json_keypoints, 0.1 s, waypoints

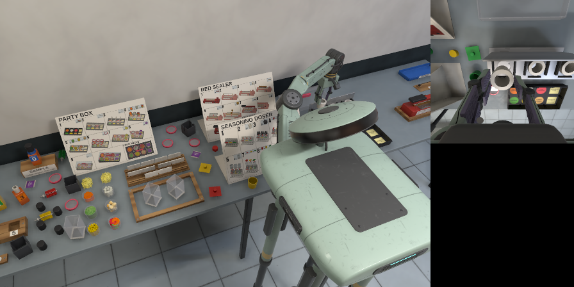R 688 -451 982, -1 0 -100, -1 -100 0, 46. Base. Camera -423 574 2107, 65 -25 -72, -35 -94 0
{"arm": {"points": [689.2, -451.8, 1101.8, 688.1, -418.4, 981.9, 687.7, -484.6, 981.7]}, "base": [0.0, 0.0, 0.000]}

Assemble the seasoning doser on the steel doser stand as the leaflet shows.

{"arm": {"points": [690.8, -456.7, 1081.8, 690.2, -424.9, 961.7, 690.2, -489.3, 961.9]}, "base": [-0.5, 0.4, 0.000]}
